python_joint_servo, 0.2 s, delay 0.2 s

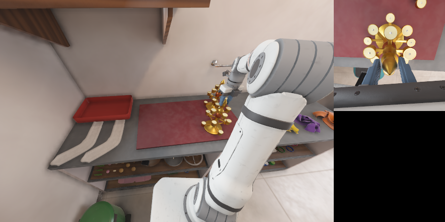R joints 21 16 99 0 65 -37, 524 -179 257, 0 0 -100, 27 -96 0, 36. Torso joints 457. Base. Camera 5 152 691, 71 2 -70, 3 -100 0
arm.servo_j([0.367, 0.278, 1.725, -0.002, 1.141, -0.642])
arm.gripper.move(0.036)
torso.move(0.457)
base.move(0.000, 0.000, 0.000)

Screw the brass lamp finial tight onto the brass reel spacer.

arm.servo_j([0.367, 0.277, 1.726, -0.002, 1.140, -0.644])
arm.gripper.move(0.000)
